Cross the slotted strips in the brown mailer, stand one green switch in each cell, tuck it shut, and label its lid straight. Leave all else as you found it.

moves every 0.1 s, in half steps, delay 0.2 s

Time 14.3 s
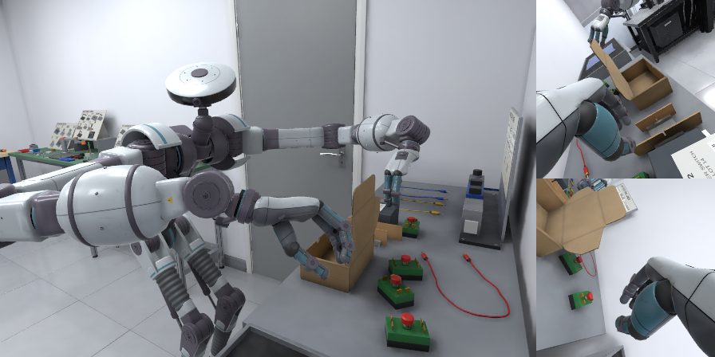C515 R524576380554573458583463542024t522536653i530580654m506581655e361554394 L598592500495600492554510584025t522464653i530420654m506420654e572555624

hold
L506536491t500499500
L508570484t500494499i500503500m500501500e504528482
L508582484501502502500t500498500i500501500e502528483
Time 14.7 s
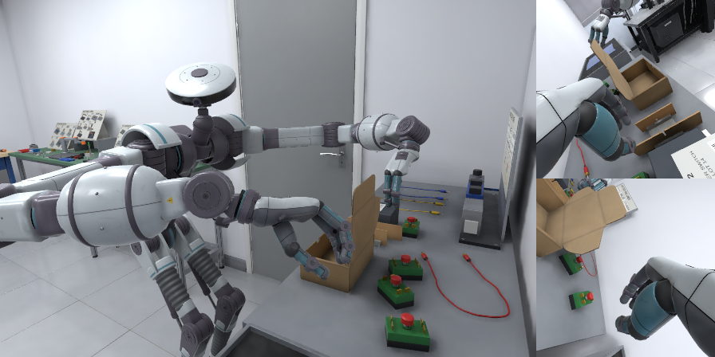C515 R524576380554573458583463542024t522536653i530580654m506581655e361554394 L598592499495600491554510584025t522464653i530420654m506420654e571554624

L507568490t500497500i500502500e502524486
L504558495t500492498i500505498m500503499e499524496
L502546499t500501500i500501500m500501500e499520498
L498528501e498512501
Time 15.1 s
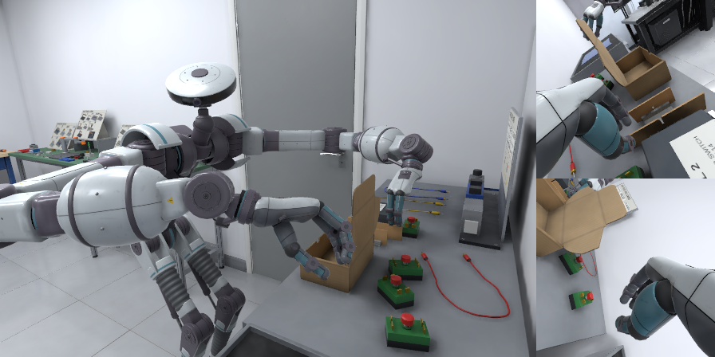C515 R524577380554573458583463542024t522536653i530580654m506581655e361554394 L600608496494600492554510583020t522461653i530421654m506421654e572559621

hold
hold
hold
hold
hold
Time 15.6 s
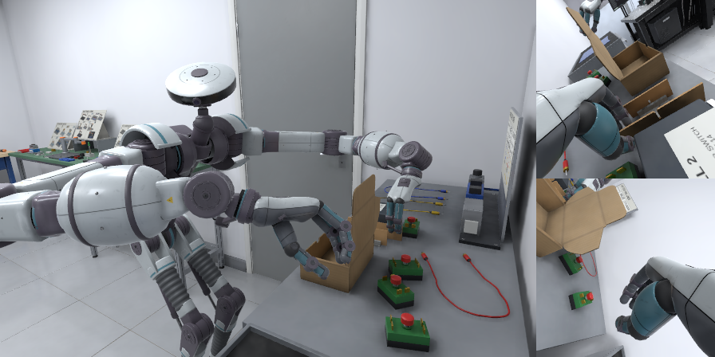C515 R524576380554573458583463542024t522536653i530580654m506581655e361554394 L599613497494600492554510583019t522462653i530422654m506422654e572562621

hold
L500498500
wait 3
Lt500497500i500503500m500503500
Lt500496500i500505500m500504500
Lt500496500m500505500
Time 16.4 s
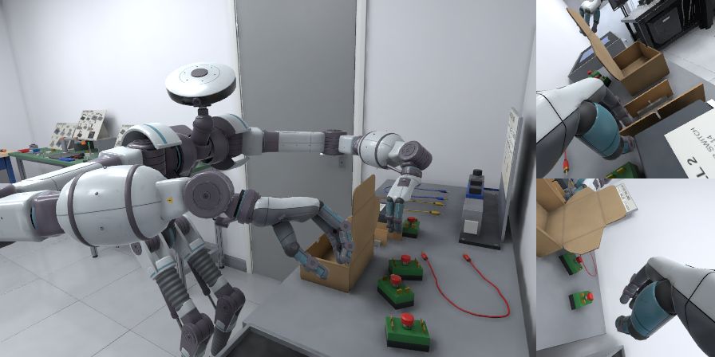C515 R524576380554573458583463542024t522536653i530580654m506581655e361554394 L599613497494600492554510583020t522462653i530422654m506422654e572562621

Lt500496500i500505500m500505500
Lt500496500i500505500m500505500
Lt500496500i500505500m500505500
Lt500496500i500505500m500505500
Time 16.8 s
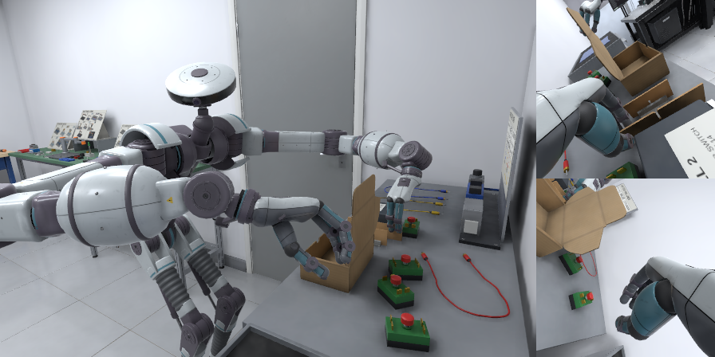C515 R524576380554573458583463542024t522536653i530580654m506581655e361554394 L599613497494600492554510583011t522458653i530427655m506427654e572562621

Lt500496500i500505500m500505500
Lt500496500m500504500
Lt500495498i500504498m500501499
Lt501485494i499510495m500504497
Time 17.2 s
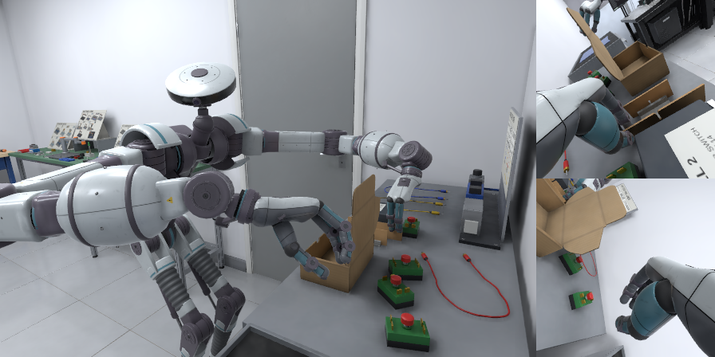C515 R524576380554573458583463542024t522536653i530580654m506581655e361554394 L599613497494600492554510583001t522454654i530433655m506433655e572562621

Lt503475489i499516492m501507495
L506500495t503474489i499517492m501508496
L519500486
L532500479
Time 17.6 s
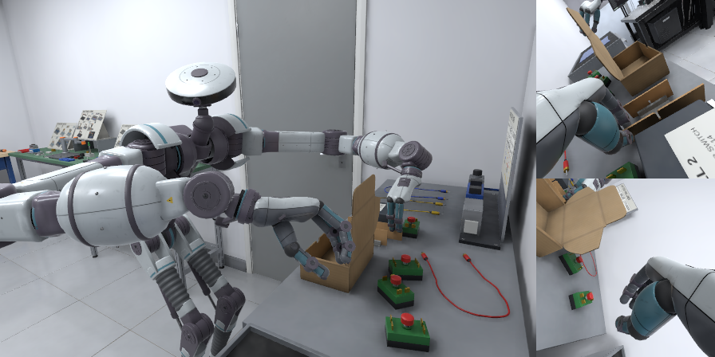C515 R524576380554573458583463542024t522536653i530580654m506581655e361554394 L600613497494600492554510583000t522452652i529434654m506434654e572562621

L537502475
L535502477
L532502479500498500500e507494462
L528502481501498502500
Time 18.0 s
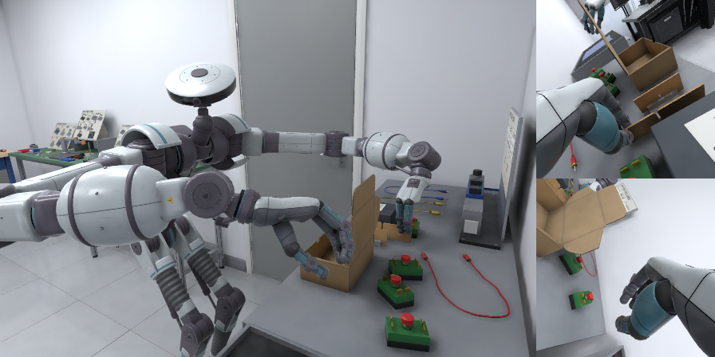C515 R524576380554573458583463542024t522536653i530580654m506581655e361554394 L606613492494599492555510583000t522451652i528434654m506434654e573563614

L527502483502500503500
L519502486502500503500
hold
hold
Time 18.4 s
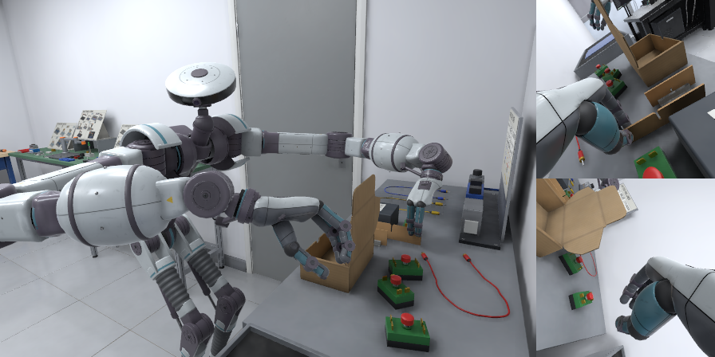C515 R524576380554573458583463542024t522536653i530580654m506581655e361554394 L612614488492599493554510584000t521451652i528434654m506433654e574563606

L501498502
hold
Lt501487496i501509497m500504498
Lt500501500i500501500m500501500
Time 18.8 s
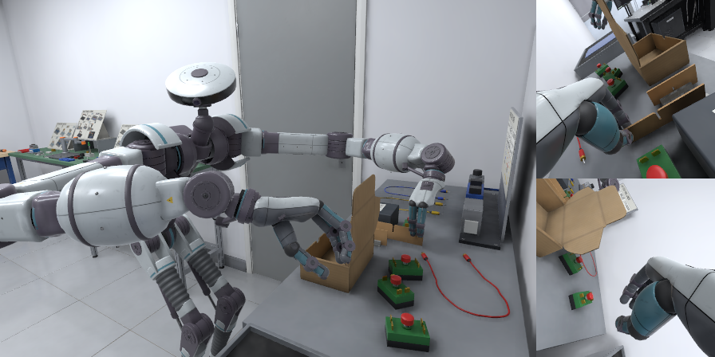C515 R524576380554573458583463542024t522536653i530580654m506581655e361554394 L612614488491599493554510584000t521451652i528434654m506433654e574563604

Li500499500m500499500
hold
Lt500500499i500499500m500499500
Li500499500m500498500
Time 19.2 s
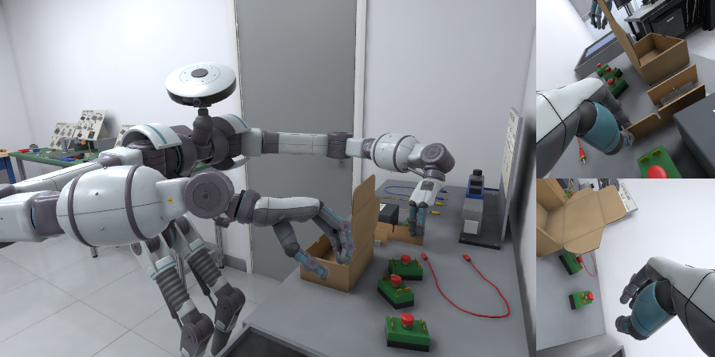C515 R524576380554573458583463542024t522536653i530580654m506581655e361554394 L613614488492599493554510584001t521454653i529433654m506433654e574563604

Lt500504500i499495500m500494500
Lt500510500i500488500m500490500
Lt500509501i501490500
Lt500505501i501494500
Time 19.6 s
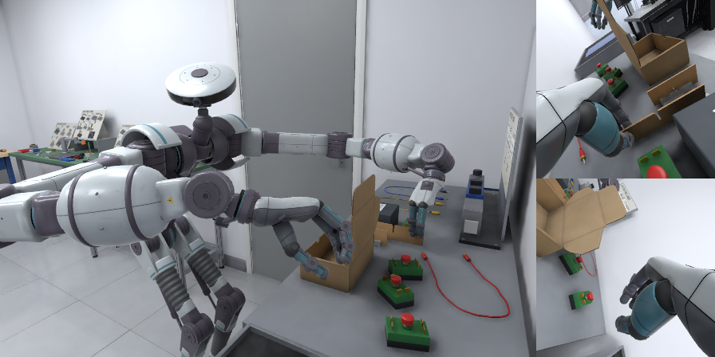C515 R524576380554573458583463542024t522536653i530580654m506581655e361554394 L613614488492599493554510584006t521456652i528430654m506429654e574563604

Li501499500
hold
L498490501
L498470501
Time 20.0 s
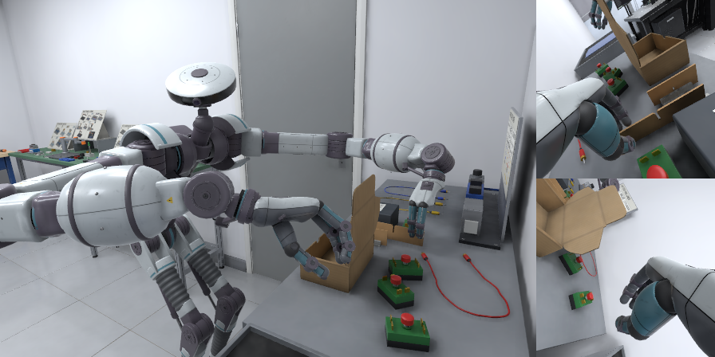C515 R524576380554573458583463542024t522536653i530580654m506581655e361554394 L613614488492599493554510584021t521463653i529422654m506422654e574563604

L492460503
L482468509
R500500500 L469480515e498486531
L455486521e496488545
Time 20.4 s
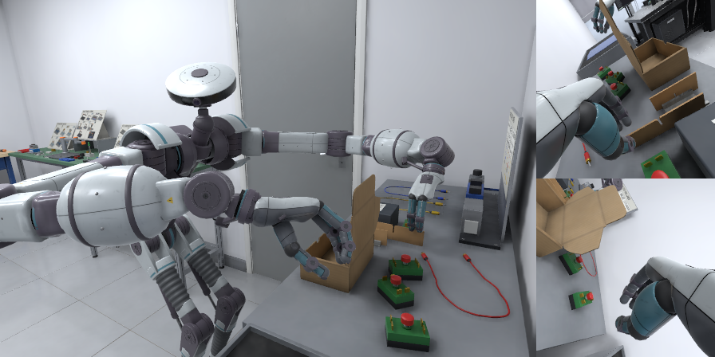C515 R524576380554573458583463542024t522536653i530580654m506581655e361554394 L611608488492599493554510584021t521463653i530422654m506422654e574561605

L440490530e495494556
L425496536e490500567
L419496535e487498570
L419498532e486498562
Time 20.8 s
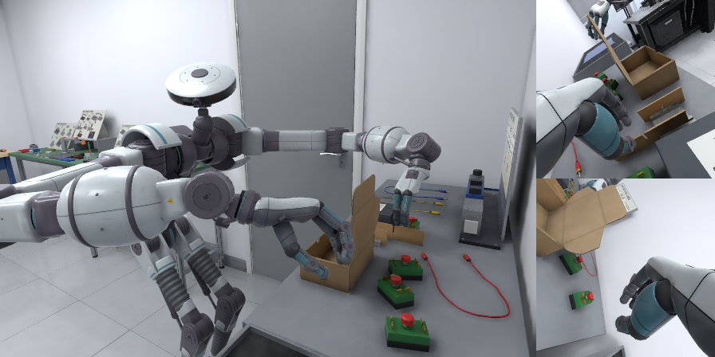C515 R524577380554573458583463542024t522536653i530580654m506581655e361554394 L601605493492599494554510584021t521463653i530422654m506422654e573559614

L429498525498502501500e489498548
L443498517
L454498509
L463496500500500500500
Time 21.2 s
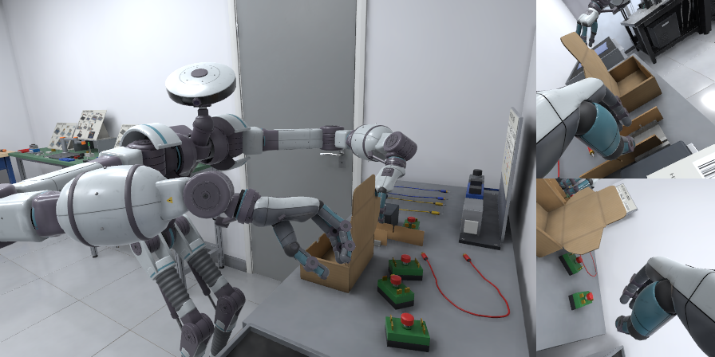C515 R524576380554573458583463542024t522536653i530580654m506581655e361554394 L585604500493599493554510584020t521463653i530422654m506422654e570558628

L465494496
L466492495499500498500
L468494497
L469496498
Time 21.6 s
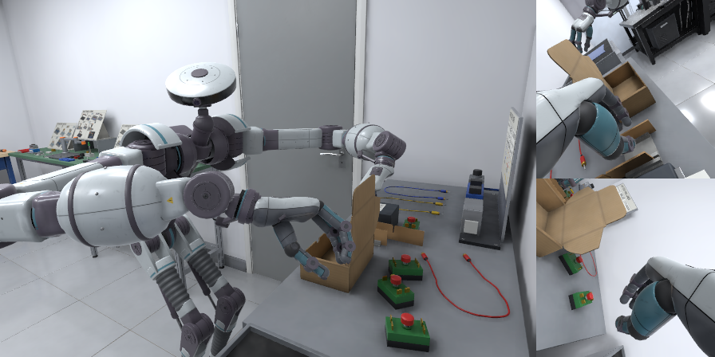C515 R524576380554573458583463542024t522536653i530580654m506581655e361554394 L576603500494600493554510584020t521463653i530422654m506422654e569558631

L473508497498500501500
L482524499e498506507
L490540500e498508504
L497550500
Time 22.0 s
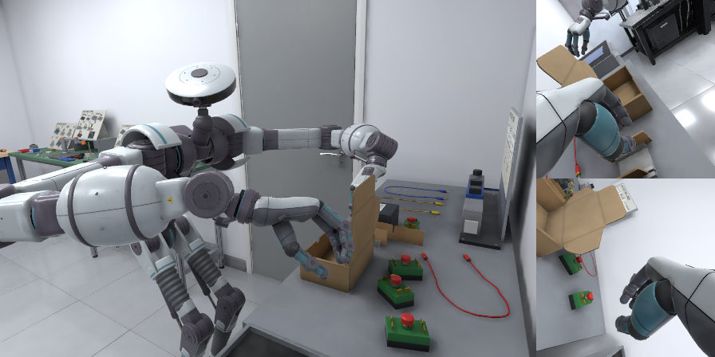C515 R524576380554573458583463542024t522536653i530580654m506581655e361554394 L570604499494599492554510584020t521463653i530422654m506422654e569558633

L500542500
L501522502
hold
L500500500
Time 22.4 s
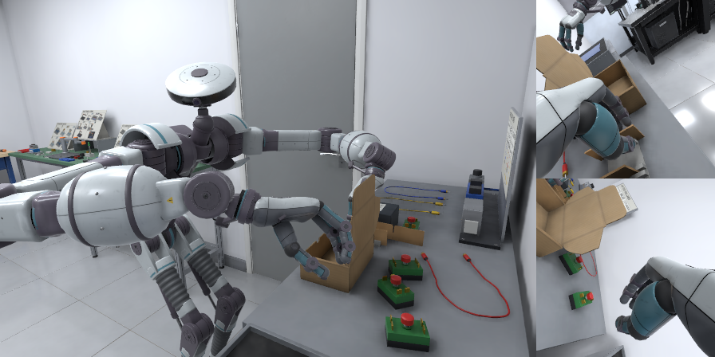C515 R524576380554573458583463542024t522536653i530580654m506581655e361554394 L570613499494599492554510583020t521463653i530422654m506422654e569561633

hold
Lt500496500i500503500m499503500
Lt500494500i500504500m499504500
Li500504500m500504500
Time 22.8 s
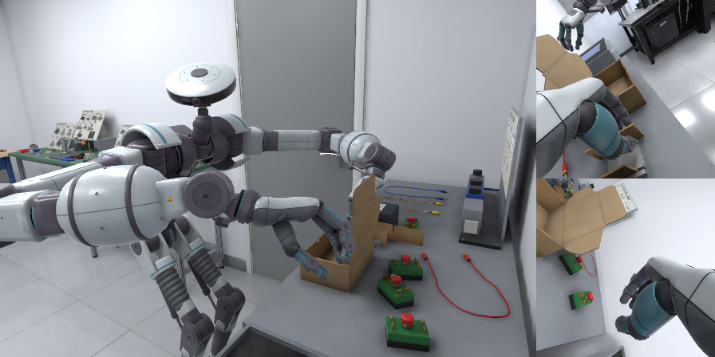C515 R524576380554573458583463542024t522536653i530580654m506581655e361554394 L570613499494599492554510583020t521462653i530422654m506422654e569561633

Lt500495500i500504500m500505500
Lt500495500i500504500m500505500
Lt500495500i500504500
Lt500495500i500505500m500505500
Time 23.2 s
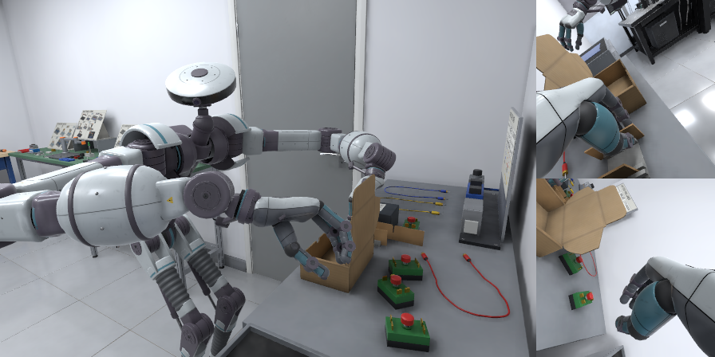C515 R524576380554573458583463542024t522536653i530580654m506581655e361554394 L570613499494599492554510583009t521456653i530427654m506427654e569561633

Lt500495500i500505500m500505500
Lt500498500i500505500m500505500
Lt500495498i500503499m500501499
Lt501484494i500508496m501504497
